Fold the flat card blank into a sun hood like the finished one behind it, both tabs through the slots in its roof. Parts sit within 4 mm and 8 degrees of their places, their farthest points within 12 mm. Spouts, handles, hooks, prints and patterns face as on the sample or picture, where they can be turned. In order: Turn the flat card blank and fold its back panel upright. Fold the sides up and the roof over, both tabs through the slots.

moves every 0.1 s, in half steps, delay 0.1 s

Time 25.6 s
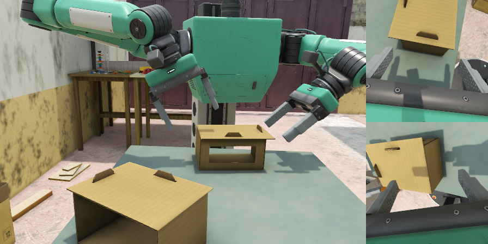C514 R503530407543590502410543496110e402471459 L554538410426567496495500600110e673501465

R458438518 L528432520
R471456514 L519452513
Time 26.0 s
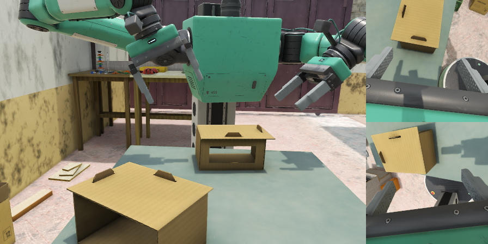C514 R495518410543590502410543495110e398472466 L559525413426567496495500600110e677496468

hold
hold
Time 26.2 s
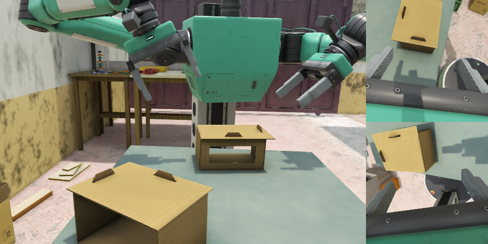C514 R495518410543590502410543495110e398472466 L559525413426567496495500600110e677496468

hold
hold
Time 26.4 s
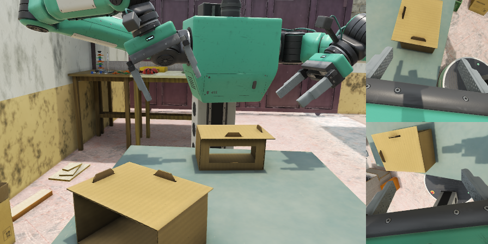C514 R495518410543590502410543495110e398472466 L559525413426567496495500600110e677496468

hold
hold
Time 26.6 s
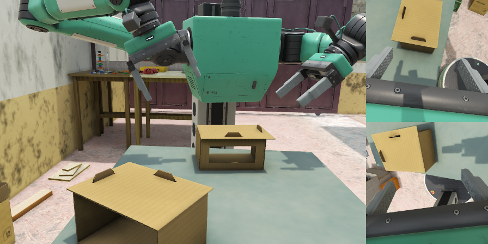C514 R495518410543590502410543495110e398472466 L559525413426567496495500600110e677496468

hold
hold
